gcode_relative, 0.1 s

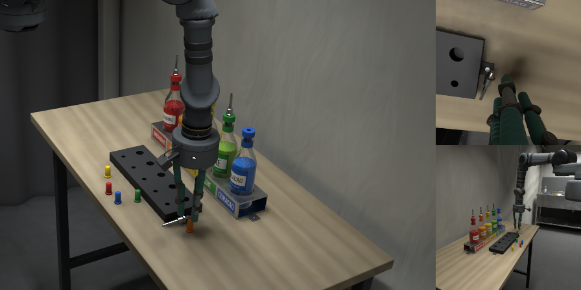R 494 -254 58, 0 0 -100, 82 -57 1, 27. Camera -137 -1221 883, 51 71 -49, 84 -54 9

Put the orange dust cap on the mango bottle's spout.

G91 G1 X0.5 Y-0.3 Z-10.5
